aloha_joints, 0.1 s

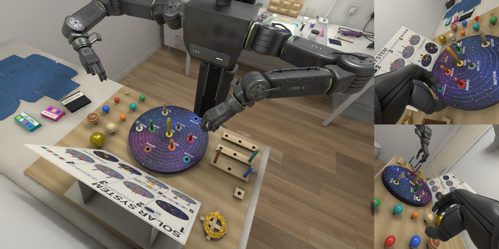R joints 53 89 -54 103 138 -56 -65, 453 -336 1012, 15 29 -95, 43 84 33, 30, tips 13 18 104, 20 60 105, 5 61 105, -8 34 55, -18 33 50. L joints 109 64 -110 127 81 -46 23, 455 152 992, 1 -2 -100, -71 70 -2, 23, tips 13 -22 105, 20 -57 106, 5 -57 106, -8 -33 56, -18 -33 50. Torso joints 698. Base. Camera 847 221 1488, -57 -23 -79, -45 89 6
[1.895, 1.112, -1.912, 2.211, 1.411, -0.811, 0.401, 0.28, 0.013, -0.022, 0.105, 0.020, -0.057, 0.106, 0.005, -0.057, 0.106, -0.008, -0.033, 0.056, -0.018, -0.033, 0.050, 0.923, 1.551, -0.943, 1.799, 2.404, -0.980, -1.132, 0.38, 0.013, 0.018, 0.104, 0.020, 0.060, 0.105, 0.005, 0.061, 0.105, -0.008, 0.034, 0.055, -0.018, 0.033, 0.050, 0.698, 0.000, 0.000, 0.000]

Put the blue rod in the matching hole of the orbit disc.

[1.898, 1.249, -1.935, 2.125, 1.503, -0.811, 0.210, 0.29, 0.013, -0.021, 0.105, 0.020, -0.057, 0.106, 0.005, -0.058, 0.106, -0.008, -0.033, 0.056, -0.018, -0.033, 0.050, 0.923, 1.550, -0.943, 1.799, 2.402, -0.980, -1.130, 0.38, 0.013, 0.017, 0.105, 0.021, 0.061, 0.106, 0.006, 0.061, 0.105, -0.008, 0.034, 0.056, -0.018, 0.032, 0.051, 0.698, 0.000, 0.000, 0.000]
